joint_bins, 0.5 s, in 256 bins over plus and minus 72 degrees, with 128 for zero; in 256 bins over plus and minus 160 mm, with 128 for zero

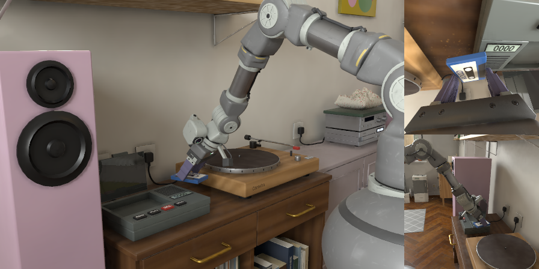R joints -39 60 -1 89 -75 -13 57, 523 453 99, 31 52 -80, -86 50 -1, 63. Torso joints 24. Camera -705 370 465, 98 3 -20, 3 -100 -1

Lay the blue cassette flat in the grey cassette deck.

123 131 125 120 89 108 143 143 128
